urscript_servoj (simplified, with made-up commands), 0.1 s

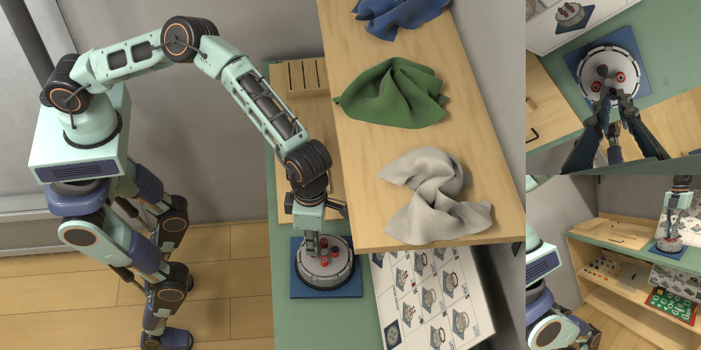R joints 15 59 -44 66 40 70 136, 534 -375 961, 0 1 -100, -23 -97 -1, 15. Torso joints 399. Base. Camera 476 -1106 2109, -2 63 -77, 99 -8 -9
servoj([0.2555, 1.0289, -0.7725, 1.1472, 0.6920, 1.2227, 2.3745])
rq_move(228)
set_torso([0.399])
set_base([0.000, 0.000, 0.0000])

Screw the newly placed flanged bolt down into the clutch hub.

servoj([0.2885, 0.9977, -0.6967, 1.1572, 0.6301, 1.1932, 1.8746])
